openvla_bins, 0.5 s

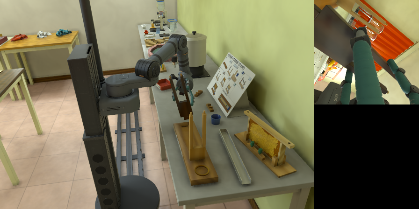R 148 -38 1397, -10 52 -85, 95 -19 -23, 100. Base. Camera 865, -7 -87 -49

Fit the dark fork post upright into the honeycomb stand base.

137 144 126 118 76 144 183 128 128 128
